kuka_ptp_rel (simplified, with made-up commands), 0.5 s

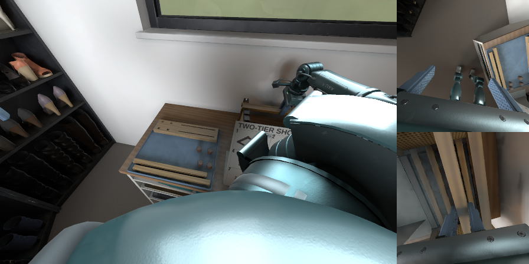R joints 109 116 -108 82 -101 80 -67, 204 -718 199, 9 -12 -99, 57 -81 15, 22. L joints 121 28 -108 73 117 -96 42, 526 169 436, 0 0 -100, 0 -100 0, 110. Torso joints 424. Base. Head -42 47. Camera 89 -53 612, 51 -46 -73, -67 -74 0

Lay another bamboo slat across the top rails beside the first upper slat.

R: PTP_REL {A1 -0.12, A2 0.47, A3 -0.98, A4 0.33, A5 0.09, A6 -1.49, A7 0.16}
R: GRIP(0.2)
